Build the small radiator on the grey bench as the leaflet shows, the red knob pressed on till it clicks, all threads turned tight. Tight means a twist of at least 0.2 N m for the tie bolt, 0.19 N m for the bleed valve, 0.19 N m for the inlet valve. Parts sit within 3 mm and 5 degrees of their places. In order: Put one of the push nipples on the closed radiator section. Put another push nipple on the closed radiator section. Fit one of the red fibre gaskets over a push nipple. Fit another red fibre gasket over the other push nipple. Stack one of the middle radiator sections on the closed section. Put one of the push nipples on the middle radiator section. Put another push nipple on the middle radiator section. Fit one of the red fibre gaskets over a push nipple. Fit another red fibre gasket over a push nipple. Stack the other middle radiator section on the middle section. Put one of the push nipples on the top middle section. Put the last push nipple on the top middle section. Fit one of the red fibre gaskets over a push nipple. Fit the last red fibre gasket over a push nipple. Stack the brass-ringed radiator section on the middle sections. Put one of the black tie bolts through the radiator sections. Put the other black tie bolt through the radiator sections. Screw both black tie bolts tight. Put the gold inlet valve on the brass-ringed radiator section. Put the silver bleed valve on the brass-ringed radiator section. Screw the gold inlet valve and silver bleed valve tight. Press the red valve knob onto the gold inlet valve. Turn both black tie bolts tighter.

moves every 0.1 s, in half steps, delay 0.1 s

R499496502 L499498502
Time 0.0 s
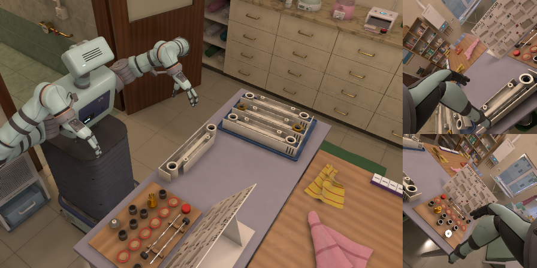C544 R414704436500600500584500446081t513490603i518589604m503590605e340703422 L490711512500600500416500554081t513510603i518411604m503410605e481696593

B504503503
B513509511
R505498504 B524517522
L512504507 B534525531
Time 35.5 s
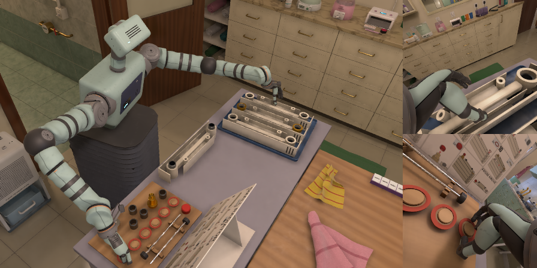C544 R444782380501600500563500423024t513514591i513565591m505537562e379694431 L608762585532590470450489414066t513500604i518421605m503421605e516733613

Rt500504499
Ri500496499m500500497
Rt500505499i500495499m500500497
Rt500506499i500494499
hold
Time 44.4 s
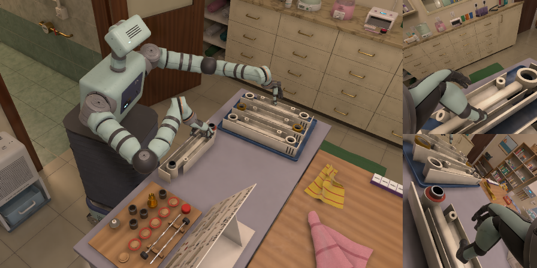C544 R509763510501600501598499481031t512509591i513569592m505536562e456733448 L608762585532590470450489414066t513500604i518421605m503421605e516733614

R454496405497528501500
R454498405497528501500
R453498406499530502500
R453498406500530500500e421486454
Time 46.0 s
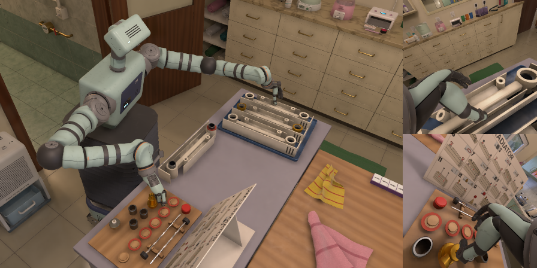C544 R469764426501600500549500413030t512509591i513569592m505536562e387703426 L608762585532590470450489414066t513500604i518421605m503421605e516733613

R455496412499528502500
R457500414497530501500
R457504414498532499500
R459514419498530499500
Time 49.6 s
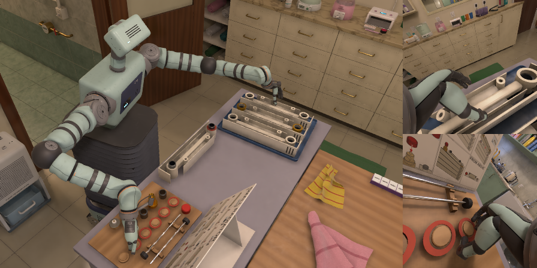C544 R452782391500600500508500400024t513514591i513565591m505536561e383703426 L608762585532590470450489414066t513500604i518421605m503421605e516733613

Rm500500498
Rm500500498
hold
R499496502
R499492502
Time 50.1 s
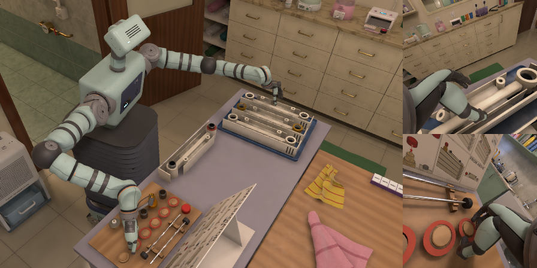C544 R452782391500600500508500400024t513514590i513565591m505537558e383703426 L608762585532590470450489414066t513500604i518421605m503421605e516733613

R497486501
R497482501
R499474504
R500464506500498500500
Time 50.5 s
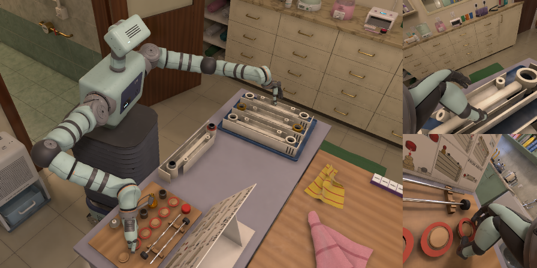C544 R452779391500600500508500400024t513514590i513565591m505536558e383702427 L608762585532590470450489414066t513500604i518421605m503421605e516733613

R503450516500486500500t501504500i501494499m500500499
R506442530500472500500
R514448550500466500500t500506499i501493498m500500498
R519460564500464500500
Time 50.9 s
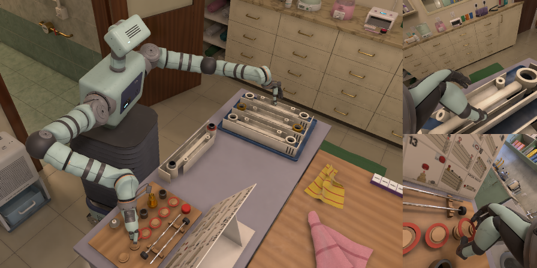C544 R453769396500600499522499403024t513514591i513564591m505536557e380695430 L608762585532590470450489414066t513500604i518421605m503421605e516733613

R516476561500464500500
R514486554502464501500i501493498m500501498
R515490552502464501500
R516492555501464498500t501508498i501492497
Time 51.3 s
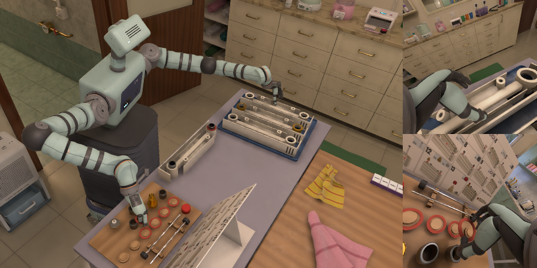C544 R457764409500600499548500412024t513514591i513564591m505537555e377689433 L608762585532590470450489414066t513500604i518421605m503421605e516733613

R517492559501464498500
R517494564502464501500
R519494566502464501500
R520494569500464500500i501491497m500500499
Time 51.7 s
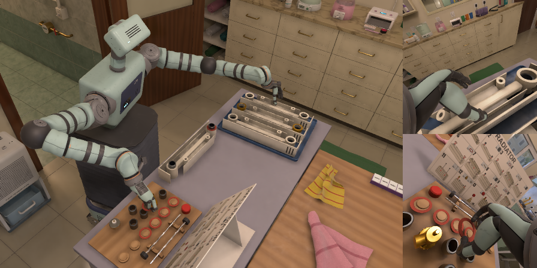C544 R462764422500600500571500429024t513514591i513565591m505537554e377688434 L608762585532590470450489414066t513500604i518421605m503421605e516733613

R520494567500466500500
R519494566503466499500
R519494566503464499500
R518496568500464500500
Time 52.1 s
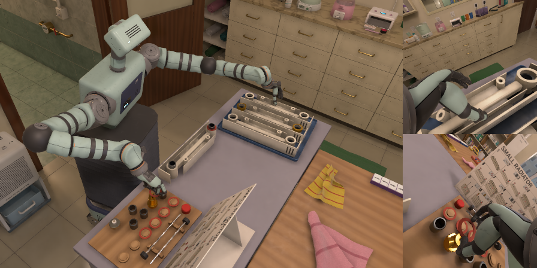C544 R467763437500600500587500451024t513514591i513565591m505537553e378690432 L608762585532590470450489414066t513500604i518421605m503421605e516733613

R520496569500464500500
R520494567500464500500
R519494564500464500500
R517494564503464499500
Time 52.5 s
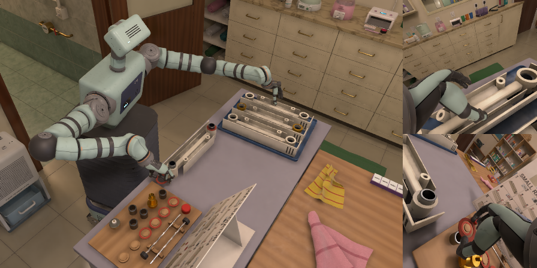C544 R471762452500600499597500477024t513514591i513565591m505537553e382697429 L608762585532590470450489414066t513500604i518421605m503421605e516733613

R517494559503464499500e533530486
R514496554500464500500e536528488
R513496547500464500500e532532488
R512498543500466500500e532534488
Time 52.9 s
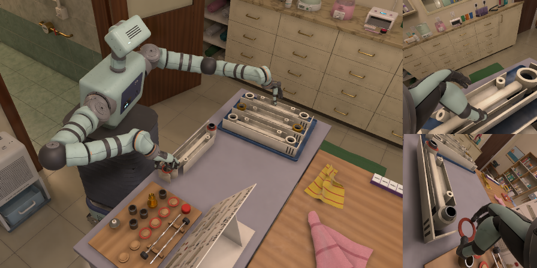C544 R476762464500600499600500506024t513514591i513565591m505537553e389703425 L608762585532590470450489414066t513500604i518421605m503421605e516733613

R514508550500472500500e543544486
R516514555503480499500
R510510538503490499500
R502502513500498500500
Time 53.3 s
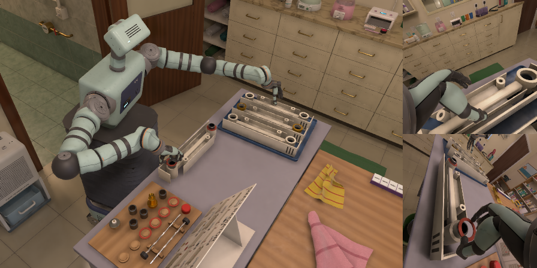C544 R479764475500600500597500524024t513514591i513565591m505537553e398712423 L608762585532590470450489414066t513500604i518421605m503421605e516732613

hold
hold
hold
hold
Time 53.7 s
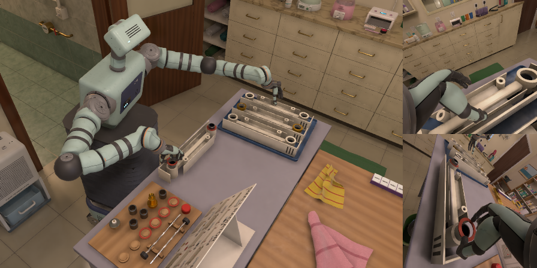C544 R479764476500600500597500525024t513514591i513565591m505537553e399713423 L608762585532590470450489414066t513500604i518421605m503421605e516732613

R498498499
R499498497
hold
hold
hold
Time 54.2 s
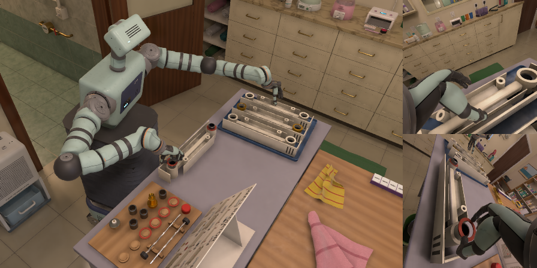C544 R479764475500600500597500524024t513514591i513565591m505537553e399713423 L608762585532590470450489414066t513500604i518421605m503421605e516732613

R497508503
R497518503
R497518501
R497514501
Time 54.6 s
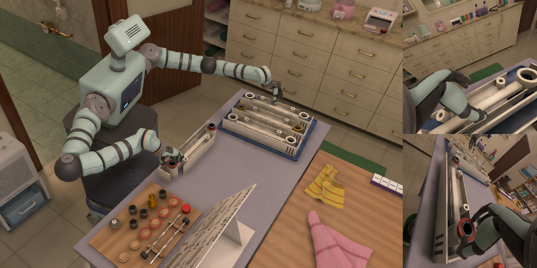C544 R479767475500600500597500525024t513514591i513565591m505537553e399715423 L608762585532590470450489414066t513500604i518421605m503421605e516732613

R497512501
R497508501t500506499i501493498
Rt500502500i500498500
R497500501t500499500i500501500
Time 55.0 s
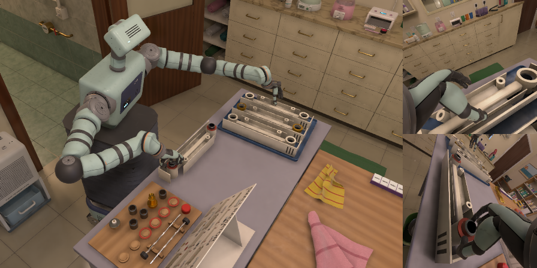C544 R479770475500600500597500524024t513514591i513565591m505537553e399716423 L608762585532590470450489414066t513500604i518421605m503421605e516732613

Rt499498500i500502500
Rt499498500i500503500
Rt499497500i500504500m500500502
Rm500500505
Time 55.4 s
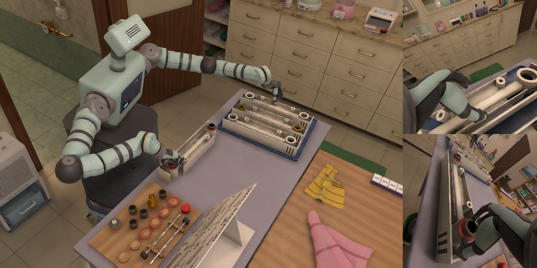C544 R479770475500600500597500524027t513512591i513567592m505537553e399717423 L608762585532590470450489414066t513500604i518421605m503421605e516732613

Rt500498500
R499494502m500500505
R499486502m500500504
R497478501m500499504
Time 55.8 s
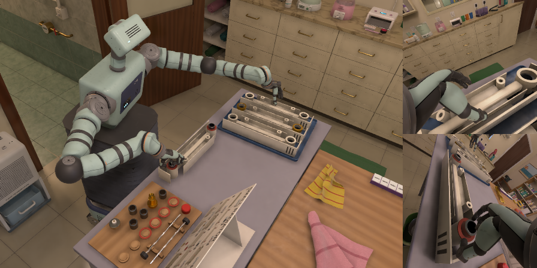C544 R479770475500600500597500524030t513510591i513569591m505537559e399717423 L608762585532590470450489414066t513500604i518421605m503421605e516732613

R497468501
R497462501
R497474501
hold
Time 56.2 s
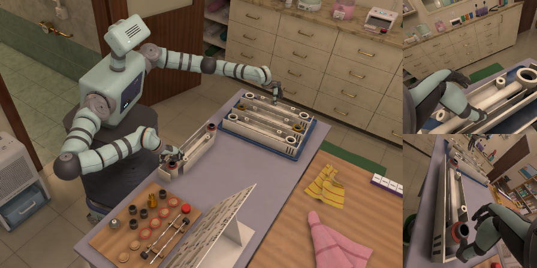C544 R479764475500600500597500524030t513510591i513569591m505536562e399713423 L608762585532590470450489414066t513500604i518421605m503421605e516732613

R500496500
hold
R495496496t500501500i499499500 L497500501
R483484470500510500500t500504499i500496499 L497518503
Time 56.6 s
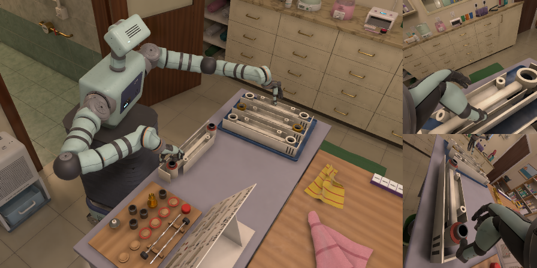C544 R479763475500600500597500524030t513510591i513569591m505536562e399712423 L608762585532590470450489414066t513500604i518421605m503421605e516732613

R471474445500520500500t500501500i500499500 L498536506
R467482437500528500500 L499534504
R467496439500532500500 L497526503
R467506433500534500500 L497518501
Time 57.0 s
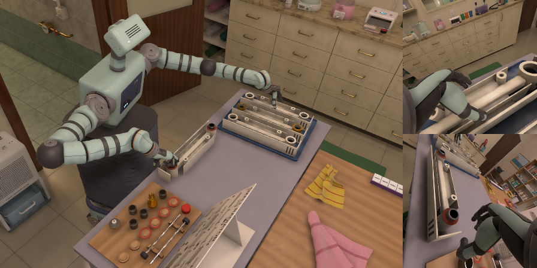C544 R473760463500600500600500508028t513511591i513567591m505536562e387702426 L608769585532590470450489414066t513500604i518421605m503421605e516735613

R463510425500534500500 L497512501
R459510419498534499500 L497510501
R458510417497536501500 L497508501t499499500i500503500m500503500
R457512414499536502500 Li500509500m500509500
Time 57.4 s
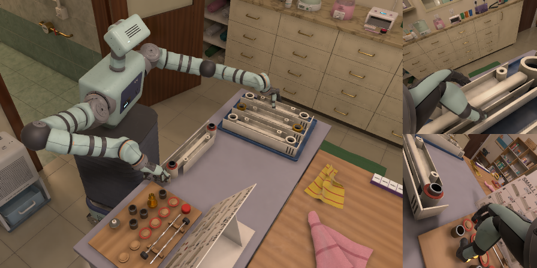C544 R465763446501600500598499481028t513511591i513568591m505536562e377689433 L608773585532590470450489414067t514500604i518421605m503421605e515737613

R457512414500534500500e479480522 L497500501i500512500m500512500
R460510417498534499500 Li500512500m500512500
R464510423498534499500 Lt499489501i500503500m500501500
R467510433499534502500 Lt501468498i499511499m500504499
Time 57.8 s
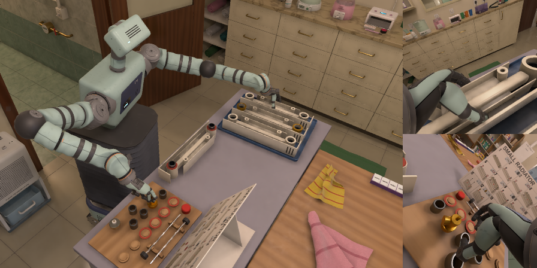C544 R456766427501600500590499456028t513511591i513568591m505536562e372683439 L608773586532590470450489414061t513503604i518430605m504430605e515737613

R470510442499534502500 Lt503452491i499521496m500509498
R470516442498526499500 Lt503450488i499527495m500514497
R473522446498516499500 Li499529494m500517497
R484514469499508502500
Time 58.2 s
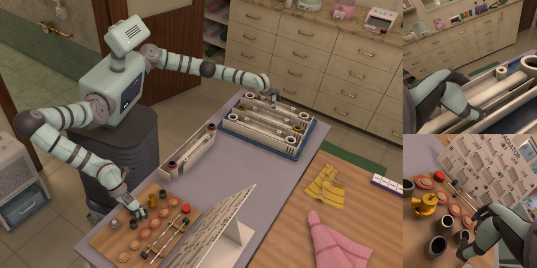C544 R449770413501600500578499437028t513511591i513568591m505536562e371682440 L608773585532590470450489414057t513497605i518428605m503427605e515737613

Li499530493
Lt504454487
R501496504498500499500
hold
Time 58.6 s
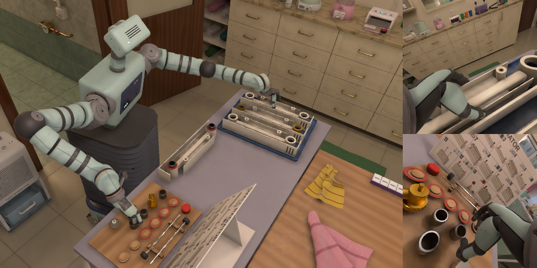C544 R448772410500600500576500435028t513511591i513568591m505536562e372683439 L608773585532590470450490414057t513497605i517428605m503427605e515737613

hold
hold
hold
R500496506
hold
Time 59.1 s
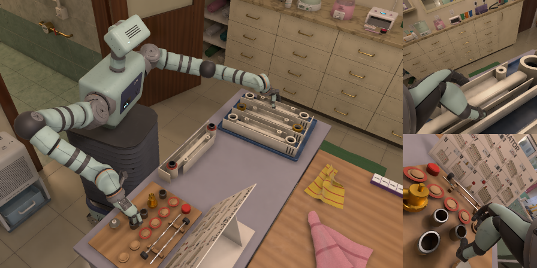C544 R448772410500600500576500435028t513511591i513568591m505536562e372683439 L608773585533590471450490414057t513497604i517428605m503427605e515737613

hold
R499496504
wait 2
L499492504
L499482504
L497468503
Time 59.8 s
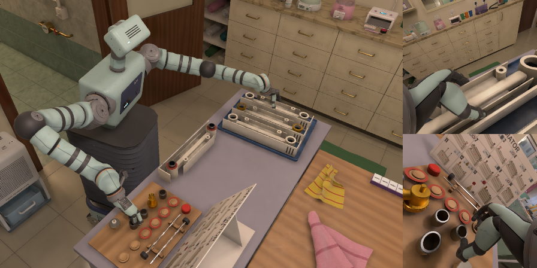C544 R448772411500600500576500435028t513511591i513568591m505536562e372683439 L608773585532590471450490414057t513497604i517428605m503427605e515737613

L495452502
L493436502
L493420502500502500500
L495406502500514500500e506456506
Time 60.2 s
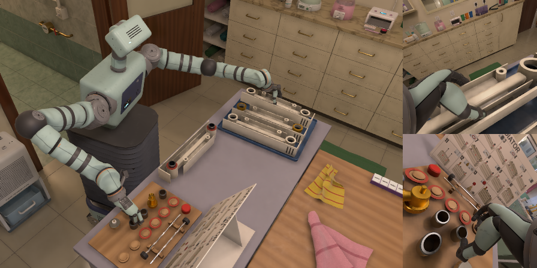C544 R448772411500600500576500436028t513511591i513568591m505536562e372683439 L608765586532590470450489414057t512497604i516428605m503426605e516734613

L492400499500526500500e505456517
R497496501 L473410486498530499500e500474523
L453428470498532499500e496492528
L440456461500534500500e494508530
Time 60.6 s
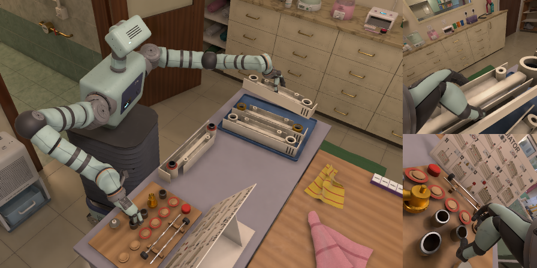C544 R448772411500600500576500436028t513511591i513568591m505536562e372683439 L606746584527590466437490423057t513496604i516428605m503426605e517727618

L433476455500534500500e492518527
L428488446497532501500e492520523
L422498440497532501500e493522519
L419500441499532502500e493520512
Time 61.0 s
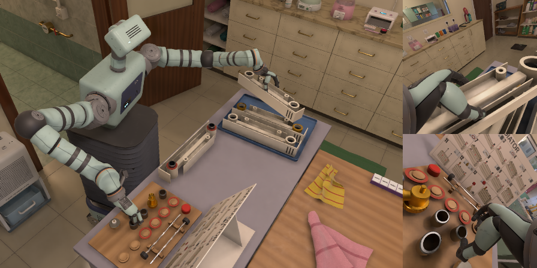C544 R448771411500600500576500435028t513511591i513568591m505536562e372683439 L592740573518590460419490442057t512496604i516428605m503426605e515730625

L417500440499532502500e495518507
L416498438499532502500e496516501
L418500438499532502500e498514495
L418500438497532501500
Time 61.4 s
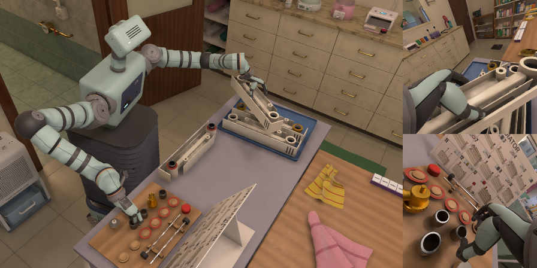C544 R448772411500600500576500436028t513511591i513568591m505536562e372683439 L574742560508590457408491463057t512496604i516428605m503426605e514734627

L418500438499530502500
L418500438499530502500
L418500438499532502500
L418500438499532504500
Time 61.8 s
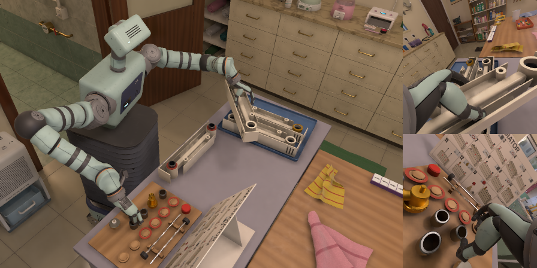C544 R448772411500600500576500435028t513511591i513568591m505536562e372683439 L556743546499590457401491485057t512496604i516428605m503426605e514736625

L418498438499532504500
L418498438499532502500e502516458
L418500438497530501500e502518454
L418500438497530501500
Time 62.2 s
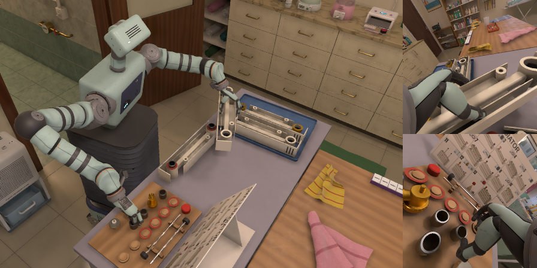C544 R448772411500600500576500435028t513511591i513568591m505536562e372683439 L538744532487590459401491510057t512496604i516428605m503426605e515738618

L420498439499532502500
L421498442499532502500
L423500442500532500500
L430498447500532500500e492518446
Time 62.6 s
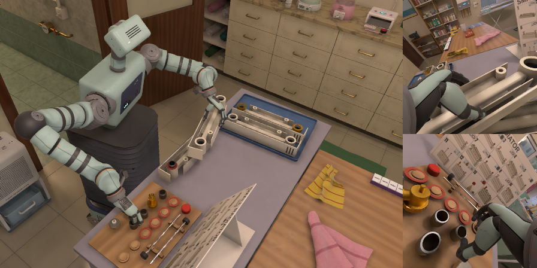C544 R448772411500600500576500435028t513511591i513568591m505536562e372683439 L519745518478590463406490533057t512496604i516428605m503426605e515740607

L438502454499530502500e488524451
L448516462499524502500e486528461
L456526469497516501500e485530471
L474516484497508501500e491518484
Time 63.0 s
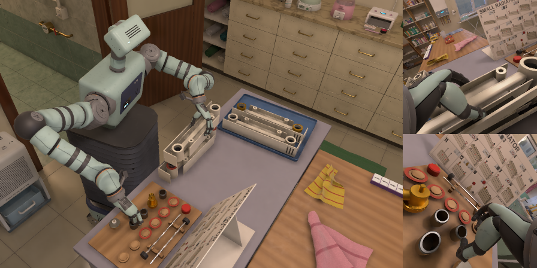C544 R448772411500600500576500435028t513511591i513568591m505536562e372683439 L505748507470590469416490553057t512496604i516428605m503426605e512744596

hold
L498494506500500500500
hold
hold
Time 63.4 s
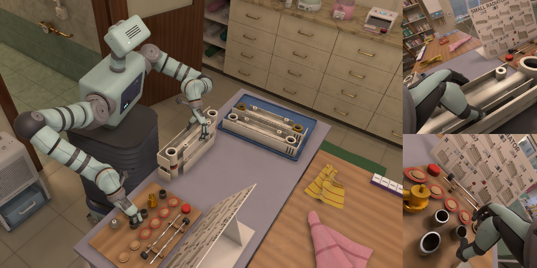C544 R448772411500600500576500436028t513511591i513568591m505536562e372683439 L502751504469590469418491556057t512496604i516428605m503426605e511747595

L499496504
L499502504499500502500
L499504504
L498504506
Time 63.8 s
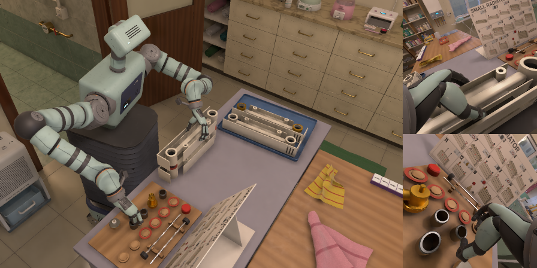C544 R448772411500600500576500435028t513511591i513568591m505536562e372683439 L502752504469590469418491556057t512496604i516428605m503426605e511748595

L498504506
L499504504
L499504502
L499504504
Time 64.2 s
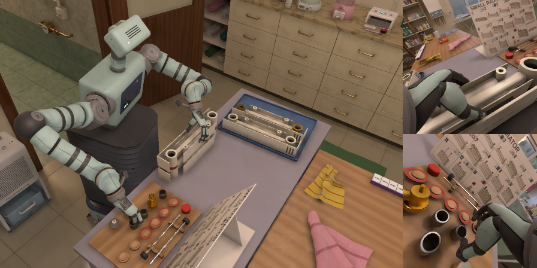C544 R448772411500600500576500435028t513511591i513568591m505536562e372683439 L502755504468590469418490556057t512496604i516428605m503426605e510750596

L499502504
L499502504
L499504504
L499500504
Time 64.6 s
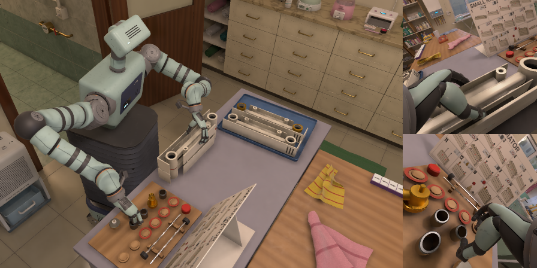C544 R448772411500600500576500435028t513511591i513568591m505536562e372683439 L502757504468590469418490556057t512496604i516428605m503426605e510751596

L499496504
hold
hold
R499512504 L499496502t503469496i501521498m500512498
R499528502 Lt501492500i500505500m500503500
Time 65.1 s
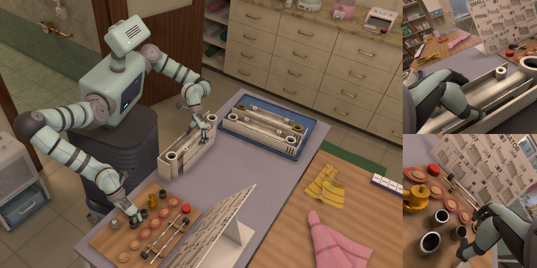C544 R448772411500600500576500435028t513511591i513568591m505536562e372683439 L502758504468590469418491556057t512496604i516428605m503426605e509752596

R499528502 L499496502t500501500i500499500m500499500
R499522502 L500496500t500501500i499499500m500499500
R497514503 Lt500501500i500498500m500498500
R499508504t501503500i500497500 L499494504t500501500i500497500m500497500
